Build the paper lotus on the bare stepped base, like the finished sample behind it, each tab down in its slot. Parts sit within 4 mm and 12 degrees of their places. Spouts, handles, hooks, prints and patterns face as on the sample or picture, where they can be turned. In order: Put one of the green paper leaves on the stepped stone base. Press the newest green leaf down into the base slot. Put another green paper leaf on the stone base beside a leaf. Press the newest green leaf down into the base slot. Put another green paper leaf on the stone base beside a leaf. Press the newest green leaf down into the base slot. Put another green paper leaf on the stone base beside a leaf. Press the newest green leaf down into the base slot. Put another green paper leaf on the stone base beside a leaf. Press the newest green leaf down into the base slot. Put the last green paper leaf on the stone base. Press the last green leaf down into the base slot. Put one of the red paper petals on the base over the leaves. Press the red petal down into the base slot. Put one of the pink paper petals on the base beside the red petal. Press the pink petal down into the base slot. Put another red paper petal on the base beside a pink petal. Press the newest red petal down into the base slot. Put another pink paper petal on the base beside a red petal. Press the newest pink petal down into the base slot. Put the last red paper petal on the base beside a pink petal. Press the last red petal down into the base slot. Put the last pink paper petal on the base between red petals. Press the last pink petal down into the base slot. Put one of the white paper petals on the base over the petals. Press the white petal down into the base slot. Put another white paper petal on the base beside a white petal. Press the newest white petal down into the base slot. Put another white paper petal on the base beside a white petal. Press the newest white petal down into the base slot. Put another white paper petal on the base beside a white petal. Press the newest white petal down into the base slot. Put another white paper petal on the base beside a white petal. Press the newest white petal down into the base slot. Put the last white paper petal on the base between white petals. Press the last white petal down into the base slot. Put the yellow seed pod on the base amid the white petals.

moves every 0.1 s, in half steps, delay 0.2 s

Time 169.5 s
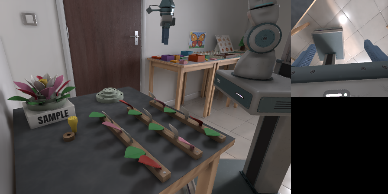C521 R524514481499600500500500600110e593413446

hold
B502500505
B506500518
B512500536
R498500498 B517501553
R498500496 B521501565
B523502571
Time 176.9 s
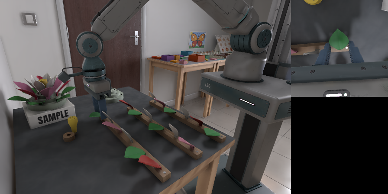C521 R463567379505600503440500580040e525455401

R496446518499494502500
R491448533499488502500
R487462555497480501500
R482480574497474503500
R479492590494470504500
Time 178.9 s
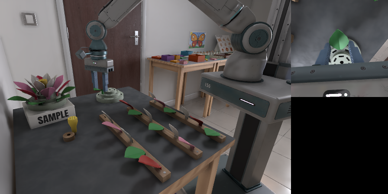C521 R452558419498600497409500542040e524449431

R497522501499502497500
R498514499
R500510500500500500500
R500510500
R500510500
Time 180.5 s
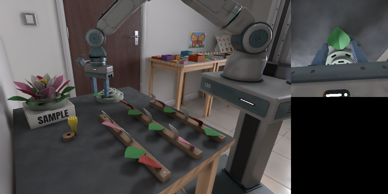C521 R452564420501600500409501542051e521454429

R503492510522500491500
hold
hold
hold
R500500500500498500460
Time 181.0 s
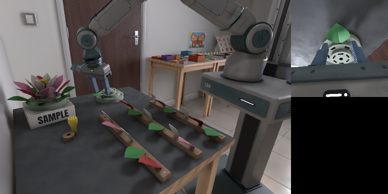C521 R453562422510597522409500542051e520457418

R500500500500498500460
R500498500500500500460
R500498500500500500487
hold
hold
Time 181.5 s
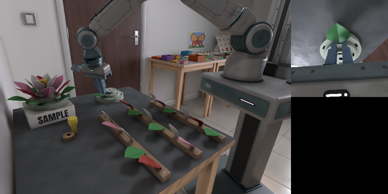C521 R453562422510597522409500542006e520457418

R500502500
R499504502
R501508503
R501512504
R502514505
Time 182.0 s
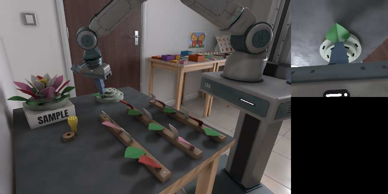C521 R453563422510597522409500541000e520457418

R502512505
R503510503
R501504503
R502490501
R506468496500502500500
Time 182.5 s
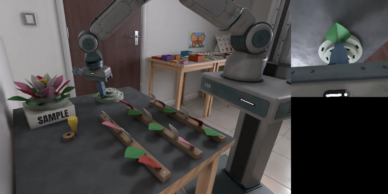C521 R454565423510597522409500542000e519458419

R511448487499504502540
R527444471497510503540
R543450458495516502540
R561470441493522502540
R575486427492526504540
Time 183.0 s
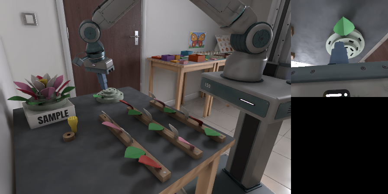C521 R458556420510597520411499546000e523452418

R582496419492530506526
R584498417491530507500
R584500417492530506500
R581500421492528506500
R572502430494526506500
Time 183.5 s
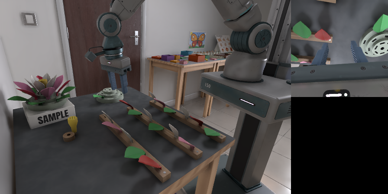C521 R478553400509599511425500566050e535438412

R559504442496522505500
R540514459497514503500
R523522476497508501500
R512524491
R503520497
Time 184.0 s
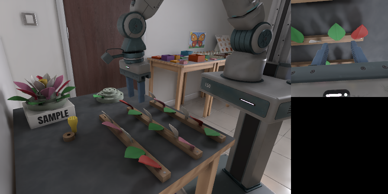C521 R493555385506600505439500579050e544431405

R501514498
hold
hold
hold
R499508502500502500500
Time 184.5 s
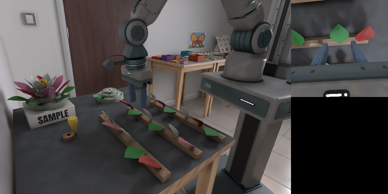C521 R494559384506600505440500580050e543433403

R499518504
R501528503
R501530503497500501500
R502528501
R499524502500500500500
R500516500
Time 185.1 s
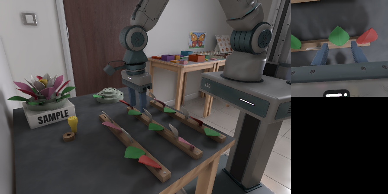C521 R494563385506600504440500580050e540436403

R500510500
hold
hold
R500500500500500500497
hold
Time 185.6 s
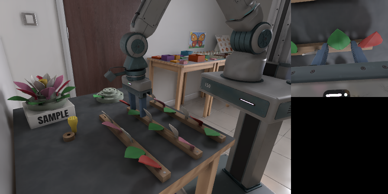C521 R494567385506600504440500580050e538438402

R500500500500500500497
hold
hold
hold
R500498500500500500497
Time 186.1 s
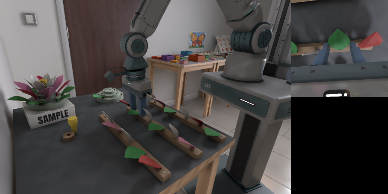C521 R494567385506600504440500580045e538438402

R500498500500500500496
R500500500500500500508
hold
R500500500500500500508
hold
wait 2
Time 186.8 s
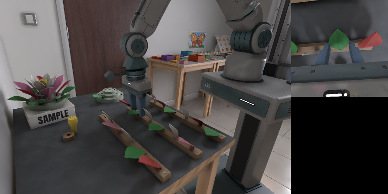C521 R494567385506600504440500580042e538438402

R500500500500500500508
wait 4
R500500500500500500508
hold
R500498500500500500509
R500492500
R499478502
R498458506500494500500
R491446514499484502500
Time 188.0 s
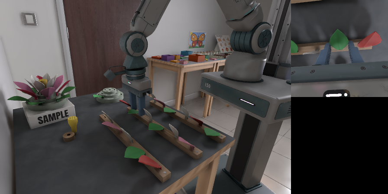C521 R494566385506600504440500580039e538438402

R482450526497470501500
R472466537497456501500
R464484549497442501500
R459494556497432503500
R458500559495428502500
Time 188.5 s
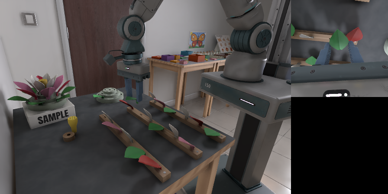C521 R490555391503600504422500563039e542432409

R458500559495428502500
R458500557495428502500
R458500557496428501500
R458502557494428500500
R460502558494430500500
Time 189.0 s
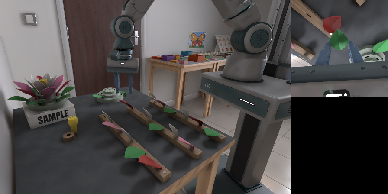C521 R479555406500600501400500503039e538434424

R464502553496434501500
R469506544496444499500
R479516531498460499500
R487526519498476499500
R495528507
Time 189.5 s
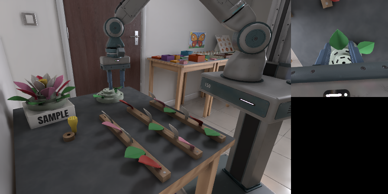C521 R469556419501600497414499449039e533440441

R499524502500496500500
R500516500
hold
hold
R502502501501502503500
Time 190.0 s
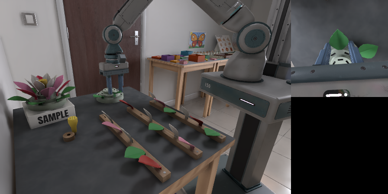C521 R468562421502600497419499442039e529445444

R502504501
R502506501
R502508501
R502510501
R500510500
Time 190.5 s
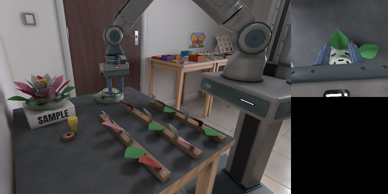C521 R468563421500600497418499443039e529445443

R500508500
R500506500500500500512
hold
hold
hold
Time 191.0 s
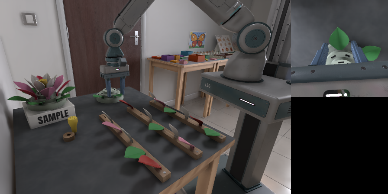C521 R468565421500600497418499443051e529446443

R499498502504500501500
R496496505514500509500
R492492510524500515500
R490488511529498519500
R490488511529498519500
R493490508519500513500
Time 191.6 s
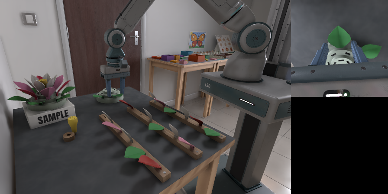C521 R468564422495600506418499443051e529443437

hold
R499500502502500501500
hold
R501500498
R500498500500500500460
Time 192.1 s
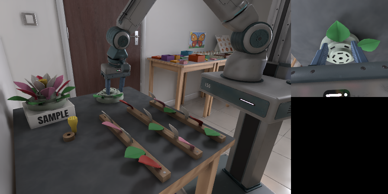C521 R466562424486597519418500442051e531440427

R499500502500500500460
R500500500500500500460
R500500500500500500482
hold
hold
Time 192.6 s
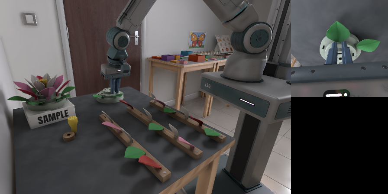C521 R466562424486597520418500442009e531440427

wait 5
R502504501
R502510501501500498500
R499514502
R497514503
R497512503
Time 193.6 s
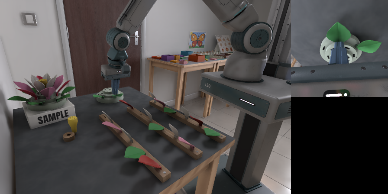C521 R467564424487597520418501442000e531441427

R497512503
hold
R499502502
R499496502
R500486500500502500500
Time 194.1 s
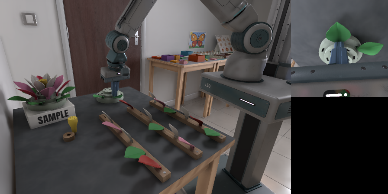C521 R466566424487597520418501442000e529443427

R506462496500506500500
R516442491500512500500
R538438482498526499500
R558448469496542499540
R577468457494556498540
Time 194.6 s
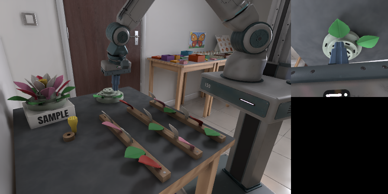C521 R468557423488597520415500447000e533438427

R590486449492566497535
R598496446492572497500
R599498444492574499500
R599500442491572501500
R599500442491572501500
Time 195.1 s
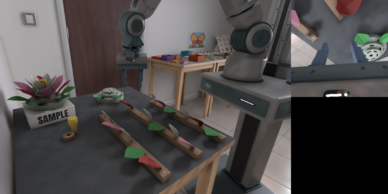C521 R490551411500598518400500500050e544429419

R597500443493572502500
R594500444493572502500
R586502448494566504500
R576506455494558504500
R554516466497542503500
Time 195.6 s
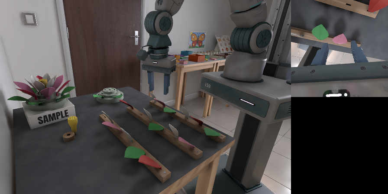C521 R515552397506599508420500560050e556422412

R533526480497526501500
R516530491498512499500
R505526498
R502518501500500500500
R500508500
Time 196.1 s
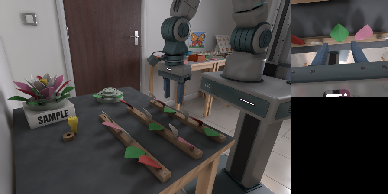C521 R526557390506600504440500580050e559421407

R500502500
hold
hold
R499508502
R501518504500502500500
R501528504
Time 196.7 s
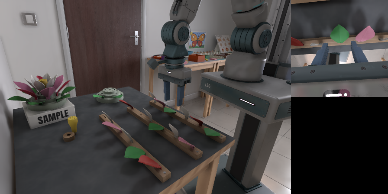C521 R526559390506600504440500580050e557422406

R499530502
R500528500
R500524500
R500516500
R500510500
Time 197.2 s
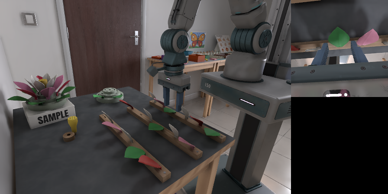C521 R526565391506600504441500580050e552426404

hold
hold
R500500500500500500497
R500500500500500500496
R500500500500500500497
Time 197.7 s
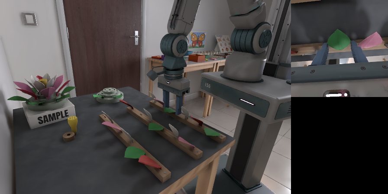C521 R526568391506600504440500580050e550427403

hold
hold
R500500500500500500497
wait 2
R500500500500500500497
hold
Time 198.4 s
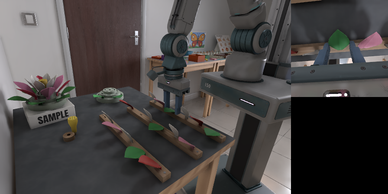C521 R526568391506600504440500580043e550427403

hold
R500500500500500500497
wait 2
R500494500501500498496
R499482502501500498509
R499458504500506500497
R494436506499514502500
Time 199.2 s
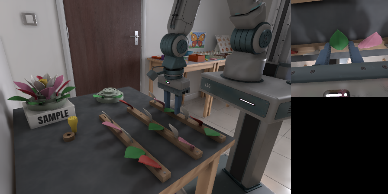C521 R526567391506600504440500580039e550427403

R487420512499528502500
R479418518499544502496
R472436524500560500509
R467458528500568500497
R464482530499572502496
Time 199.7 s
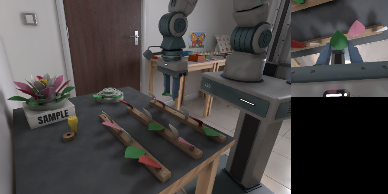C521 R523551393506600503457500590037e563419410

R463494532501574503509
R465500532501574503500
R463500532501574503497
R463500532501574503500
R464502530503574503500
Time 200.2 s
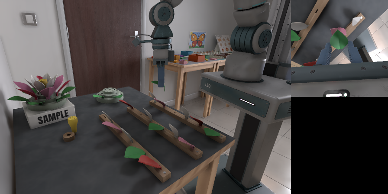C521 R514545401505600499520500598037e564418412

R464502530503572503496
R465500532501572503509
R465500532501574503500
R465500532502574501497
R465500532504574501500
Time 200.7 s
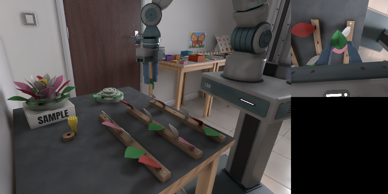C521 R505546409502600497576500564034e560420410

R465500534504574501500
R465500532504574501509
R464500530502574501500
R465500532502574501497
R465500534502574501509
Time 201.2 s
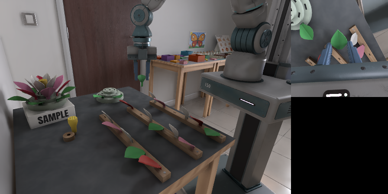C521 R495545417500600499600500502034e554424406

R465500532504574501509
R466500530504574499500
R467500533503574499500
R465500532502572501500
R465506532502572501500
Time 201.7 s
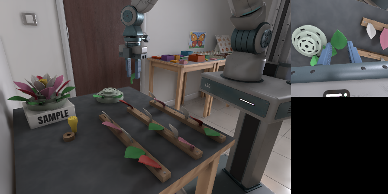C521 R486546425501600500580500440034e548430402

R468514529503572499500
R471530528501564498500
R475546523500554500500
R483556517500536500500
R490556509500522500500
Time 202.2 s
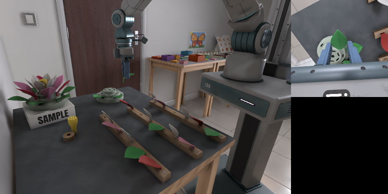C521 R478549433503600500528500404034e538439398

R497546503
R500532500
R500516500
R500506500
R500502500
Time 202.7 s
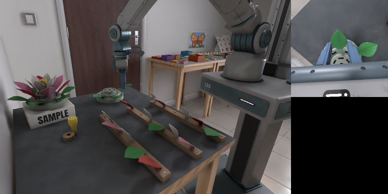C521 R475561436503600500509499400034e530448398

hold
hold
hold
R500500500500500506500
R501502498498502512500
R501504498
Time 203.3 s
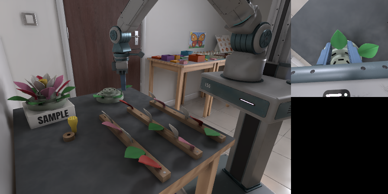C521 R475562436503600500509499400034e530449398

R502508501
R499510502
R499510502
R500508500500500500509
R500506500500500500517
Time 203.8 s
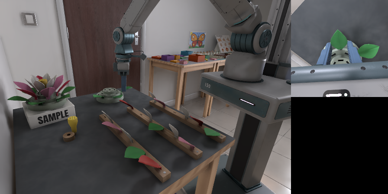C521 R475563436498600499509499400034e531447399

hold
R500498500501500503500
R494496498500500513500
R486494497498498525500
R484492498498498529500
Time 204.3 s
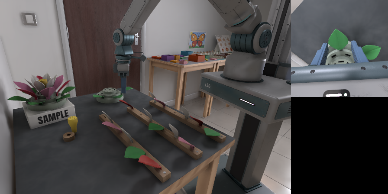C521 R475564436497600499509499400051e530448399

R485490499499500527500
R490494499498500516500
R496496501499500508500
hold
hold
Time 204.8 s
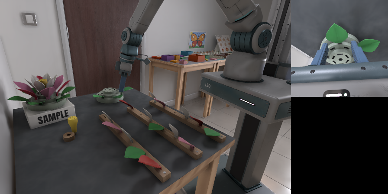C521 R472563435477597498509500400051e534440406

R500500500500500500460
R500500500500500500460
R500500500500500500469
hold
hold
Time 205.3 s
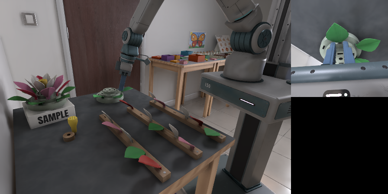C521 R471563435476597498509500400011e535440407

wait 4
R500504500
R500508500499502497500
R498512499
R496514499
R496514501
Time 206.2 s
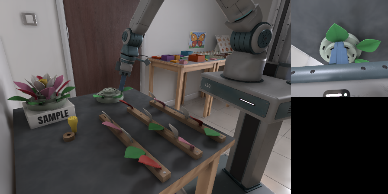C521 R471563435476597498509500400000e534440407

R496512501
hold
hold
R500496500
R501486498500498500500
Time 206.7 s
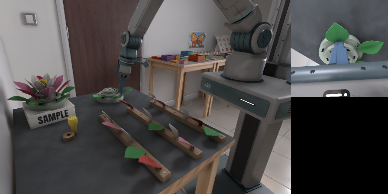C521 R471566435477597498508499400000e532442407

R501460496500494500500
R503440491500488500500
R509436480501472498500
R516446467501456498500
R522466457501442498500
